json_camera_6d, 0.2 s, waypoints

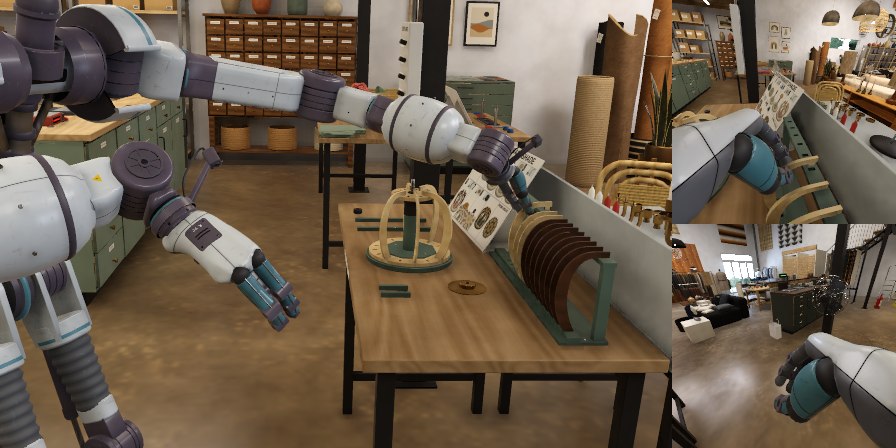R -81 114 916, 51 73 46, 48 20 -85, 14, tips 21 41 153, 34 75 155, 9 75 155. L 465 -44 1658, 55 75 36, 10 37 -92, 0, tips 21 -46 153, 30 -67 154, 6 -67 153. Base. Camera 1437, 2 -96 -29
{"right": {"position": [-0.081, 0.114, 0.916], "rotation": [0.717, -0.651, 0.251, 0.481, 0.200, -0.854], "gripper": 0.014, "thumb": [0.021, 0.041, 0.153], "index": [0.034, 0.075, 0.155], "middle": [0.009, 0.075, 0.155]}, "left": {"position": [0.465, -0.044, 1.658], "rotation": [0.828, -0.545, -0.132, 0.098, 0.373, -0.923], "gripper": 0.000, "thumb": [0.021, -0.046, 0.153], "index": [0.030, -0.067, 0.154], "middle": [0.006, -0.067, 0.153]}, "base": [0.000, 0.000, 0.000]}

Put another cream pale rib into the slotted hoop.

{"right": {"position": [-0.081, 0.114, 0.916], "rotation": [0.717, -0.650, 0.251, 0.481, 0.200, -0.854], "gripper": 0.013, "thumb": [0.021, 0.042, 0.153], "index": [0.034, 0.075, 0.155], "middle": [0.008, 0.075, 0.155]}, "left": {"position": [0.465, -0.049, 1.656], "rotation": [0.828, -0.545, -0.132, 0.099, 0.373, -0.923], "gripper": 0.000, "thumb": [0.022, -0.061, 0.148], "index": [0.030, -0.061, 0.151], "middle": [0.007, -0.060, 0.150]}, "base": [0.000, 0.000, 0.000]}
